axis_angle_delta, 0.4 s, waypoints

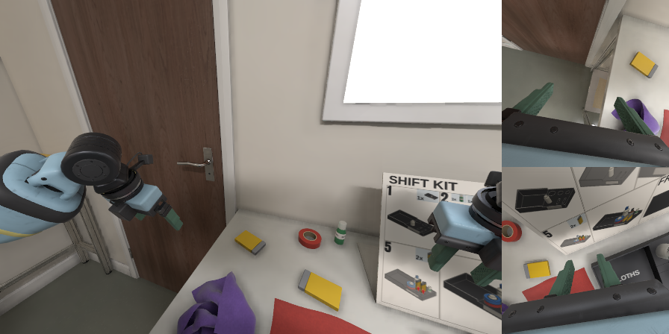R 540 -229 166, 26 -7 -96, -19 -98 2, 42. L 493 370 150, 42 1 -91, 1 -100 0, 110. Base. Head 19 20. Camera 234 30 422, 89 31 -34, 33 -95 0

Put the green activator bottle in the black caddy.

right position: 6.3 9.7 -1.8; rotation: -0.10 -0.45 -0.89 13.8
left position: 0.0 0.0 0.0; rotation: -0.83 0.25 0.50 0.1
base: 0.0 0.0 0.0
